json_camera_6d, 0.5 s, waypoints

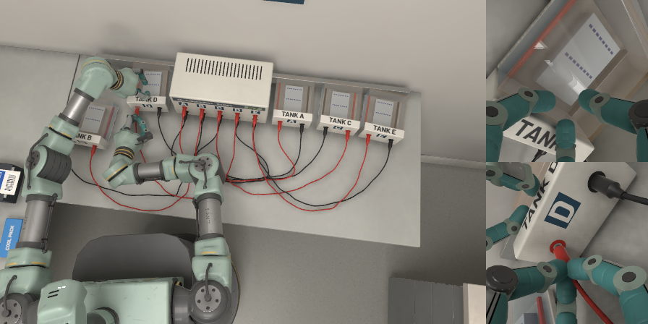R -367 -148 1273, 4 -78 62, -2 62 78, 0, tips 0 -7 144, 7 4 144, -7 4 144. L -338 -247 1256, 28 -2 96, 25 -96 -10, 24, tips 0 20 147, 17 -10 146, -16 -11 147. Base. Camera 1242, 0 -25 -97
{"right": {"position": [-0.367, -0.148, 1.273], "rotation": [0.999, 0.046, -0.008, -0.023, 0.623, 0.782], "gripper": 0.000, "thumb": [0.000, -0.007, 0.144], "index": [0.007, 0.004, 0.144], "middle": [-0.007, 0.004, 0.144]}, "left": {"position": [-0.338, -0.247, 1.256], "rotation": [-0.925, -0.271, 0.265, 0.254, -0.962, -0.097], "gripper": 0.024, "thumb": [0.000, 0.020, 0.147], "index": [0.017, -0.010, 0.146], "middle": [-0.016, -0.011, 0.147]}, "base": [0.000, 0.000, 0.000]}

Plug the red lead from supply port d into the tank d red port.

{"right": {"position": [-0.361, -0.167, 1.276], "rotation": [0.999, 0.047, -0.008, -0.023, 0.624, 0.781], "gripper": 0.000, "thumb": [0.000, -0.008, 0.144], "index": [0.004, 0.002, 0.143], "middle": [-0.005, 0.002, 0.143]}, "left": {"position": [-0.339, -0.242, 1.268], "rotation": [-0.926, -0.272, 0.261, 0.257, -0.962, -0.092], "gripper": 0.047, "thumb": [0.000, 0.021, 0.147], "index": [0.037, -0.017, 0.151], "middle": [-0.025, -0.022, 0.150]}, "base": [0.000, 0.000, 0.000]}
